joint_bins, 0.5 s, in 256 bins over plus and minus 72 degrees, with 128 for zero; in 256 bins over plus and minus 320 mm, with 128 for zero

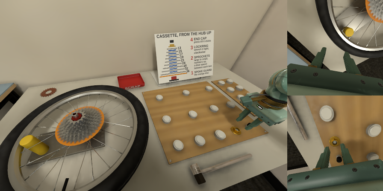R joints 73 107 -67 125 121 -94 -42, 336 -481 63, 1 1 -100, 100 -1 1, 31. L joints 141 72 -109 109 151 -128 32, 454 386 207, 0 1 -100, -77 -63 -1, 50. Torso joints 211. Base. Head -14 43. Camera 204 -20 443, 71 -18 -68, -25 -97 0

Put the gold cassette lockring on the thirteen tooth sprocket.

124 126 118 127 114 143 125 71 128 128 128 128 128 128 128 115 128 128 128 128 128 128
